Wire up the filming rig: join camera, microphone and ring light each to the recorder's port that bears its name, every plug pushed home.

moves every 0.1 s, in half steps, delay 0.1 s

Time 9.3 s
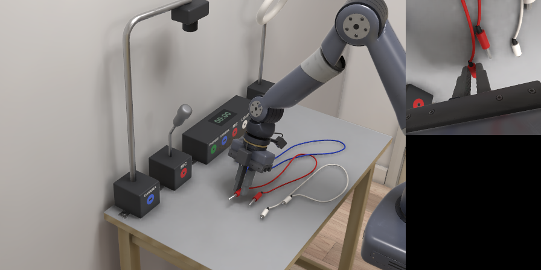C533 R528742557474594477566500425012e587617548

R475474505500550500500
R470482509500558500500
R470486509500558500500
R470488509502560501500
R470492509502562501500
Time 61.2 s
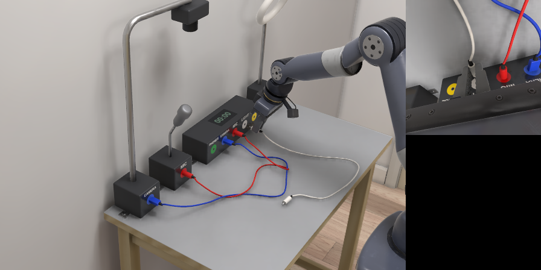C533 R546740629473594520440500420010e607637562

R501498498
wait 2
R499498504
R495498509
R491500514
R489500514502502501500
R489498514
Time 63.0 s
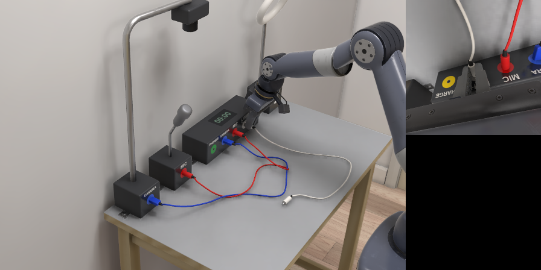C533 R541740634475595519440500420010e602642567

R479500516
R480500515
R492498506503500505500
R504498498503500503500
R505498497
R505498497
hold
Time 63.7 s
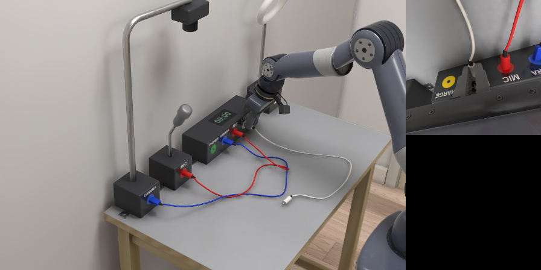C533 R541740634474594520440500420010e603641566

hold
R501498498 B500500500
hold
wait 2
R503498500500500500516
hold
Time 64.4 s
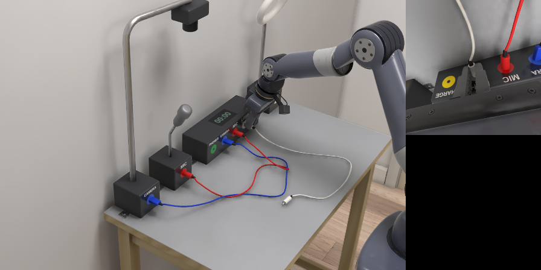C533 R541740634474594520440500420011e603641566

hold
hold
R503496497
R507490495
R510482488500498500500
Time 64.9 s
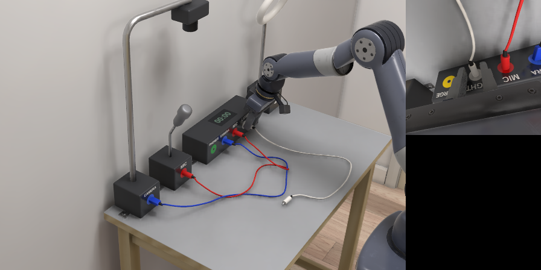C533 R542739634474594520440500420026e604640565

R513472477500490500500
R516466461500480500500
R520464441500470500500
R521468424500458500500
R521476411498450499500
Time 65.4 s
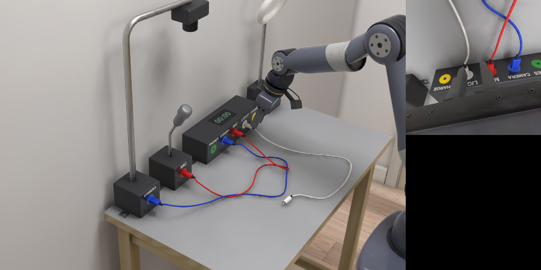C533 R546731621470594514459501409026e611633556

R523484403498444499500
R524488401498444499500
R525492404498444499500
R523500403498442499500
R523504403498442499500
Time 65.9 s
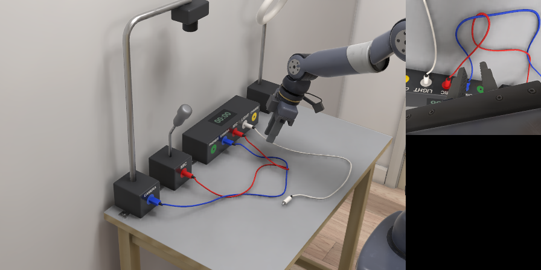C533 R552728597468595499505501400026e618627546

R524508401498442499500
R523514403500444500500
R523520403500444500500
R524522408498446499500
R520522418498452499500
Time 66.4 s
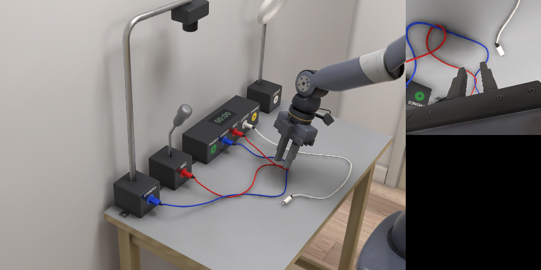C533 R558733568475595482560500420026e623623536

R515518437500462500500
R511514458500476500500
R507508475498486499500
R503502490
R501500498500498500500
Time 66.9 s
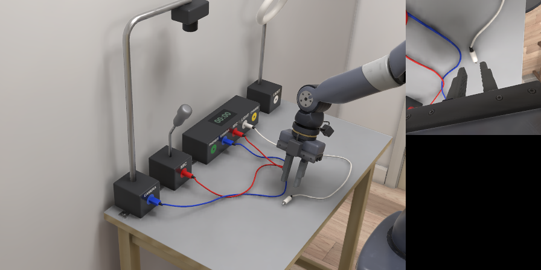C533 R560736557480595477575500434026e623623534

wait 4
R500500503
hold
R500500500
hold
hold
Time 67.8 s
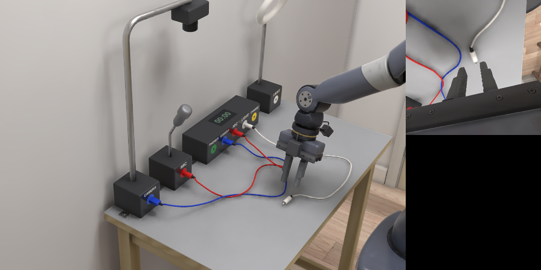C533 R560736558480595477576500435026e623623534

R503508500
R503516500499500502500
R503526500
R503534500
R503534497
R499528494499500502500
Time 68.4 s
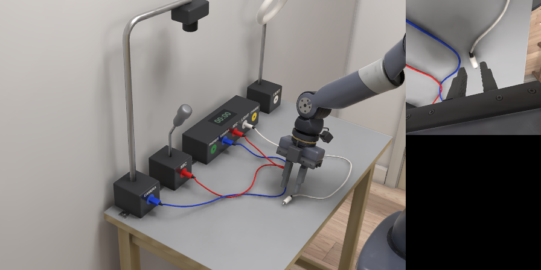C533 R561743557480595476576500435026e619625537

R497522495
R497520495
R498514496
R498508499
hold
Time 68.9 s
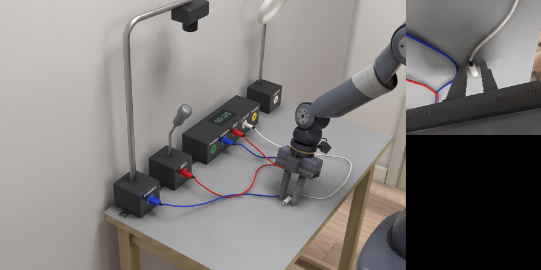C533 R560748556479595476576500435026e615626540

R500500500
R500500500500500500474
hold
hold
hold
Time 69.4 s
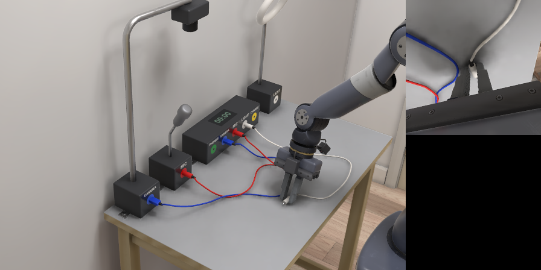C533 R560749556479595476576500435012e615626540

hold
hold
R503490500
R503482503500502500500
R503470513500506500500
R506462528500510500500
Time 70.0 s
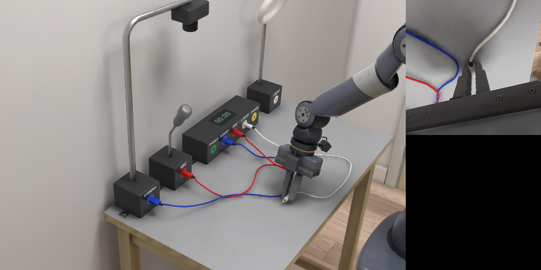C533 R560745557479595476574500433010e618625538

R511460550500518500500
R513460573500528500500
R516466588500536500500
R517472599500540500500
R517478605500540500500
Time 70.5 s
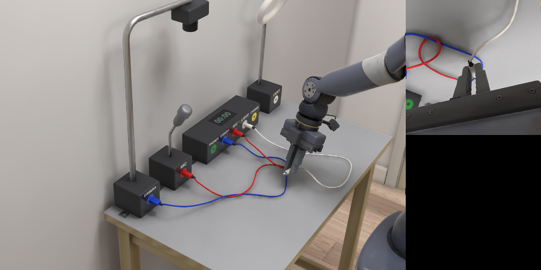C533 R564735577472594482553500415010e623624540

R518480608500542500500
R518484608501542498500
R518488608501544498500
R519492609500544500500
R518494608502542501500
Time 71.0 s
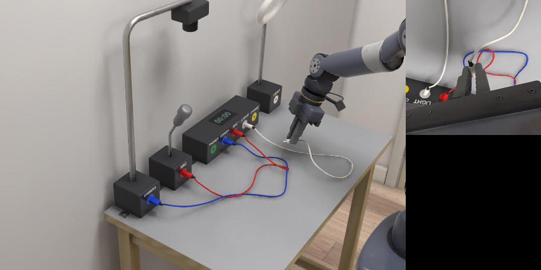C533 R569731607468595494516499401010e623627550

R518498608503542500500
R518502608501544498500
R518506610500544500500
R519510609502542501500
R518514608502542501500
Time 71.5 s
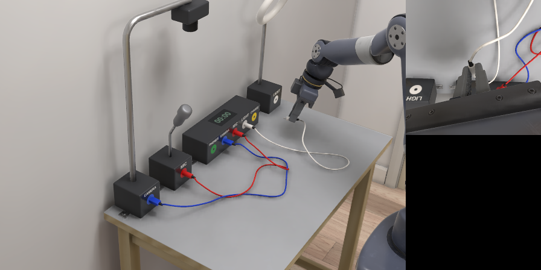C533 R573732634468595506479499402010e621632562

R517516605503542500500
R514520602501542498500
R509522596500536500500
R502520577502528501500
R498518556503520500500
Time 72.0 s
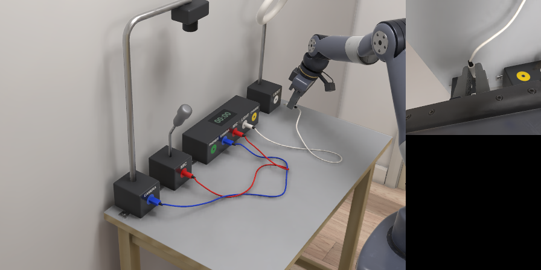C533 R577739663473595517444499417010e618645581

R493512531503510500500
R491508514
R495502503
R497498500500500500500
hold
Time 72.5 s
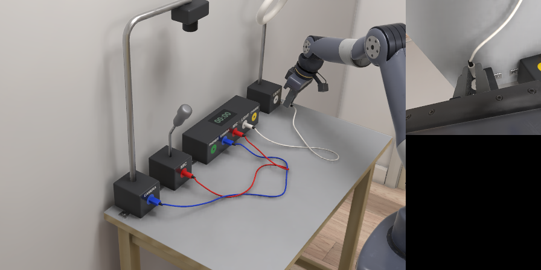C533 R575741668474595520440500420010e617649584

R501498498
hold
hold
hold
R501496496
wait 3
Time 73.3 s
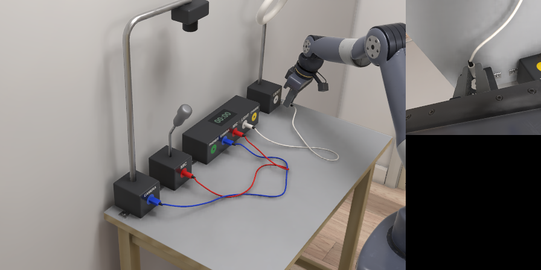C533 R576740668474595520440500420010e617648584

R499500504
R495500509
R491500514
R489500514
R487500513502500501500
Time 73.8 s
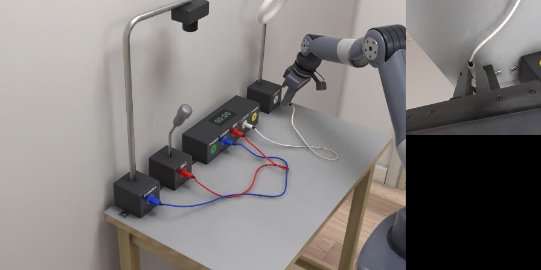C533 R574741671474595519440500420010e616651586

R488498511
R487498510
R487498510
R484500513503500503500
R481500513
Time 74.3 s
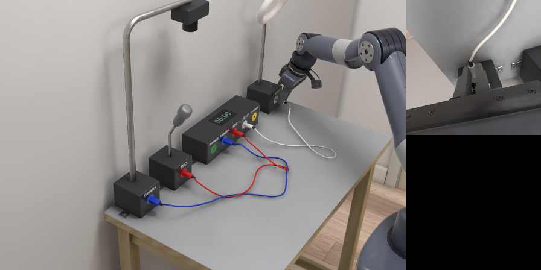C533 R571741673474594519440500420010e614654588

R481500513
R483500514
R483500514
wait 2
R493500505503500503500
R504500498
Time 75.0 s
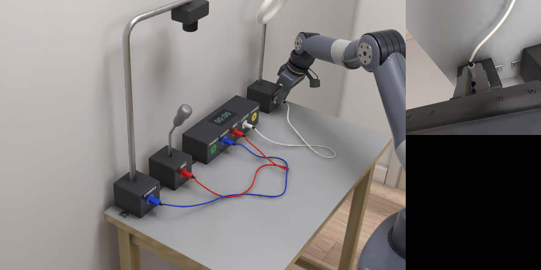C533 R571741673474595519440500420010e614654588

R507500495502500501500
hold
hold
R504498495498500499516
hold
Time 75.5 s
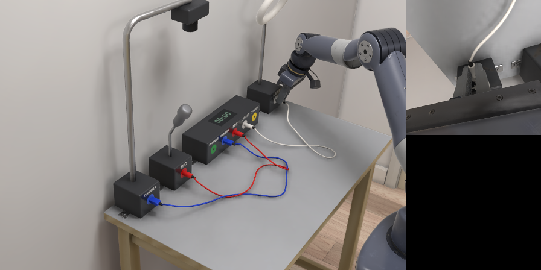C533 R571741673474594520440500420011e614653587

hold
hold
hold
R504492498
R505486497
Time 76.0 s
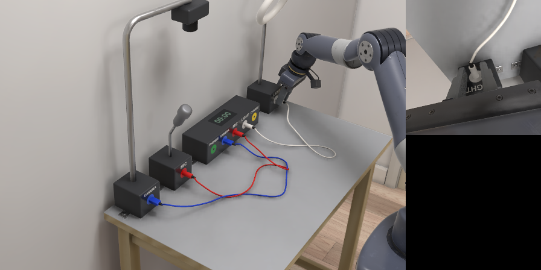C533 R571740673474595519440500420026e614653587

R512474492
R520464485502500501534
R532458474
R542456465
R553456458
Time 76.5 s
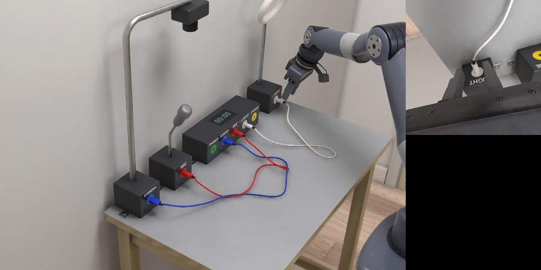C533 R577732669474594520440500420041e617648583

R558460457
R554466459500500503500
R548472464
R536478472
R521486484
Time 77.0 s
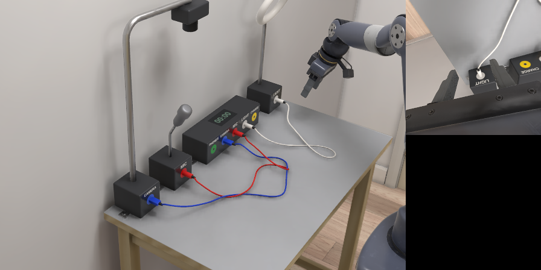C533 R590723658472594521440500420060e626636571

R509494492
hold
hold
hold
hold
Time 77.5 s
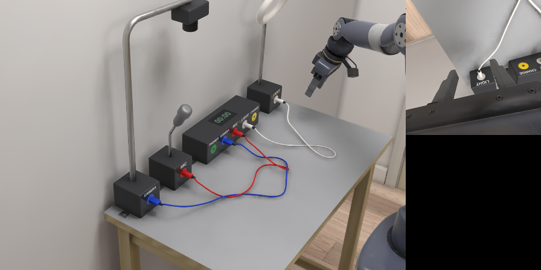C533 R592722657473594520440500420060e627634568

hold
hold
hold
hold
hold
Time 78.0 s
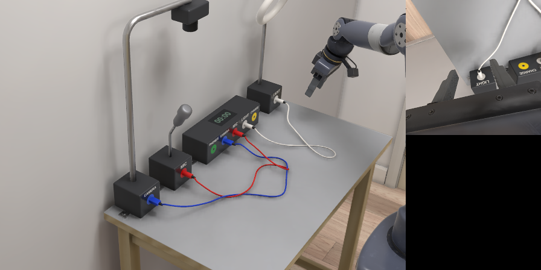C533 R592722657473594520440499420060e627634569

done
